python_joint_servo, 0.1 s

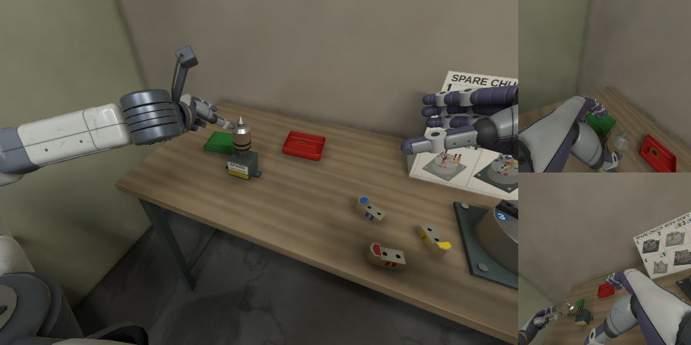R joints 75 42 -33 142 -118 84 -58, 421 -43 1183, 21 89 -42, 98 -22 1, 96, tips 15 -12 123, 21 106 124, 4 106 125, -13 107 122, -28 104 102. L joints 75 80 -63 136 38 -79 139, 534 325 1047, 72 -37 -59, -45 -89 0, 69, tips 15 -5 124, 24 -89 125, 7 -89 125, -10 -40 66, -21 -40 59. Torso joints 602. Camera 125 35 1320, 67 31 -67, 42 -91 0
right.servo_j([1.307, 0.739, -0.581, 2.470, -2.065, 1.468, -1.009])
right.gripper.move(0.096)
right.move_thumb(0.015, -0.012, 0.123)
right.move_index(0.021, 0.106, 0.124)
right.move_middle(0.004, 0.106, 0.125)
right.move_ring(-0.013, 0.107, 0.122)
right.move_little(-0.028, 0.104, 0.102)
left.servo_j([1.306, 1.396, -1.103, 2.375, 0.665, -1.386, 2.425])
left.gripper.move(0.069)
left.move_thumb(0.015, -0.005, 0.124)
left.move_index(0.024, -0.089, 0.125)
left.move_middle(0.007, -0.089, 0.125)
left.move_ring(-0.010, -0.040, 0.066)
left.move_little(-0.021, -0.040, 0.059)
torso.move(0.602)

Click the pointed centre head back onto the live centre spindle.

left.servo_j([1.322, 1.415, -1.084, 2.384, 0.703, -1.390, 2.407])
left.move_index(0.024, -0.089, 0.126)
left.move_middle(0.007, -0.088, 0.125)
left.move_little(-0.021, -0.039, 0.060)
